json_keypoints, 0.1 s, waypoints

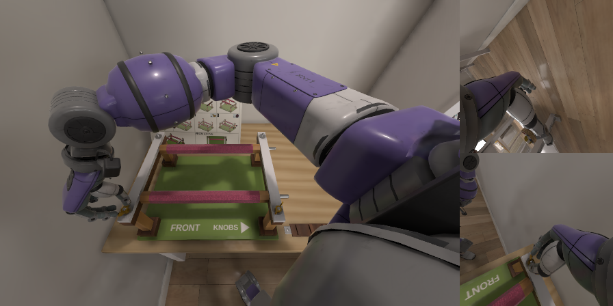R 408 60 976, -1 -19 -98, 9 98 -19, 17, tips 15 31 124, 24 63 125, 6 63 125, -10 40 66. L -196 247 483, -65 -65 -40, 31 -70 64, 96, tips 15 12 123, 21 -106 124, 4 -106 125, -13 -107 122. Base. Head -40 50. Camera 140 -50 1324, 49 -42 -76, -64 -76 0
{"right": {"points": [410.0, 82.5, 1094.2, 406.7, 41.6, 979.9, 410.2, 78.2, 972.8], "thumb": [15.0, 30.8, 124.3], "index": [23.6, 63.1, 125.4], "middle": [5.9, 63.2, 125.3], "ring": [-9.8, 40.2, 65.8]}, "left": {"points": [-118.2, 324.9, 530.8, -177.6, 206.0, 520.5, -213.9, 287.1, 446.0], "thumb": [15.1, 12.1, 123.1], "index": [21.1, -105.7, 124.2], "middle": [4.0, -106.2, 125.3], "ring": [-12.5, -106.9, 121.5]}, "base": [0.0, 0.0, 0.000], "head": [-0.700, 0.868]}

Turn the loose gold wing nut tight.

{"right": {"points": [392.7, 70.4, 1094.0, 423.5, 43.8, 979.5, 395.5, 68.0, 972.6], "thumb": [14.8, 30.5, 124.4], "index": [23.6, 63.2, 125.4], "middle": [6.4, 62.5, 124.8], "ring": [-9.8, 40.2, 65.9]}, "left": {"points": [-118.6, 324.3, 531.6, -178.1, 205.5, 521.3, -214.3, 286.7, 446.8]}, "base": [0.1, 0.0, 0.000], "head": [-0.684, 0.867]}
